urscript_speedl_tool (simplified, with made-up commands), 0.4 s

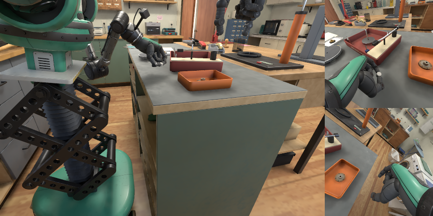R 172 12 433, -1 100 1, 97 1 22, 35, tips 15 12 124, 15 81 126, 6 43 74, -10 40 66, -21 39 60. L -1 163 674, 40 87 -28, -58 0 -81, 3, tips 18 -33 106, 18 -58 108, 7 -45 62, -10 -43 56, -22 -42 51. Base. Camera 1057, 1 47 88, 100 -1 0

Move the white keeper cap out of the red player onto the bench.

right: speedl(in_tool([0.000, 0.000, 0.000, 0.00, 0.00, 0.00]), a=5)
right: rq_move(162)
right: set_thumb([0.000, 0.000, 0.000])
right: set_index([0.000, 0.000, 0.000])
right: set_middle([0.000, 0.000, 0.000])
right: set_ring([0.000, 0.000, 0.000])
right: set_little([0.000, 0.000, 0.000])
left: speedl(in_tool([-0.022, -0.002, 0.041, 0.21, 0.17, -0.32]), a=5)
left: rq_move(255)
left: set_thumb([0.000, 0.000, 0.000])
left: set_index([0.000, 0.000, 0.000])
left: set_middle([0.000, 0.000, 0.000])
left: set_ring([0.000, 0.000, 0.000])
left: set_little([0.000, 0.000, 0.000])
set_base([0.000, 0.000, 0.000])
